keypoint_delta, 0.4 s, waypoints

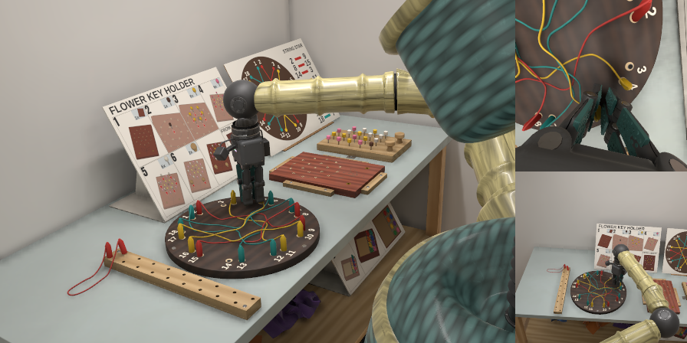R -51 574 1229, 2 100 0, -34 1 94, 11. Camera 618, -3 39 92, 100 6 0

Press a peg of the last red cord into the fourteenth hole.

R500494501503500490496500510
